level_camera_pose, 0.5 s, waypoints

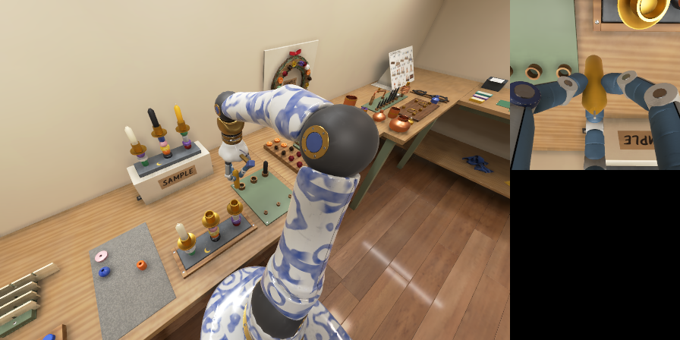R -67 483 484, -1 100 2, -99 0 -13, 15, tips 0 -16 146, 13 7 146, -13 7 146. Base. Camera 682, 0 69 72, 100 0 0
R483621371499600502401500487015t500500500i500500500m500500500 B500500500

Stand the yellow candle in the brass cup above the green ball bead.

R483609353499600501401499487000t500520489i476486483m523486483
